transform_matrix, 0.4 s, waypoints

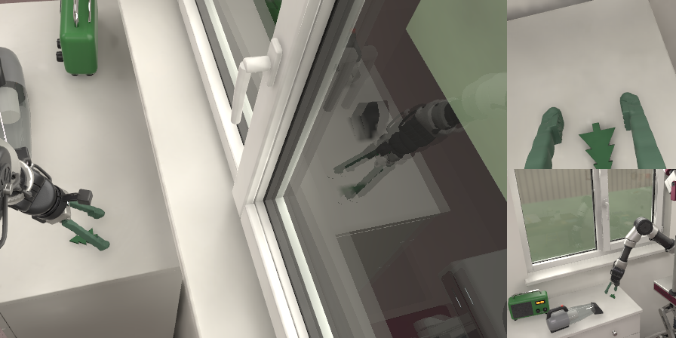R 305 460 36, 50 0 -87, -1 -100 0, 62. Camera 297 -119 1174, 29 49 -83, 95 -28 16
matrix: 0.866 -0.008 0.501 0.305 -0.009 -1.000 -0.001 0.460 0.501 -0.004 -0.866 0.036; gripper: 0.062

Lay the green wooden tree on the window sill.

matrix: 0.866 -0.008 0.501 0.303 -0.009 -1.000 0.000 0.460 0.501 -0.004 -0.866 0.029; gripper: 0.024
